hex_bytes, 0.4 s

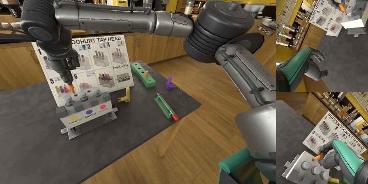R -232 228 305, 0 100 1, -54 -1 84, 6, tips 15 35 124, 25 57 126, 6 56 125, -10 43 56, -22 42 51. L -461 211 82, -26 96 1, 5 2 -100, 38, tips 15 -20 124, 24 -73 125, 6 -73 126, -10 -40 66, -21 -39 59. Base. Head -22 33. Camera 427, 4 66 75, 100 -6 0

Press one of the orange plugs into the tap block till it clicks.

800800800800800800FFF7F47CA8187FB80C8047FB80D80D8008008008008008008008008008008008009B4800800800800800800800800800800800800800800800800800800800800
